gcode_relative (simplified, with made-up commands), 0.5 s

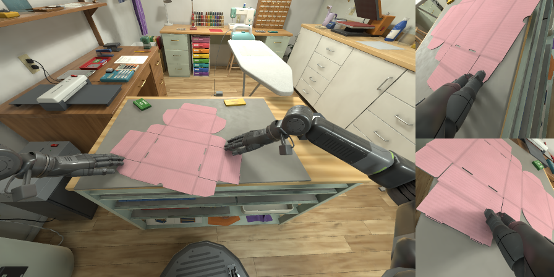R 442 -243 13, -6 -11 -99, 53 84 -12, 28, tips 55 104 74, 27 143 97, 5 151 105, -18 145 97, -39 120 88. L 417 327 11, -8 11 -99, -66 74 13, 29, tips 55 -104 75, 27 -143 97, 3 -153 102, -18 -145 97, -40 -121 88. Base. Head -9 39. Camera 153 -13 468, 66 -12 -74, -16 -99 3

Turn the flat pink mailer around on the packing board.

T1 G91 G1 X29.9 Y4.9 Z0.7 A0.0 B0.1 C-1.1 S27.1
T1 M100 (middle) -1.0 1.6 -2.8
T2 G91 G1 X-48.0 Y-3.8 Z0.2 A-0.1 B-0.2 C-3.4 S27.2
T2 M100 (middle) 0.9 0.2 0.9
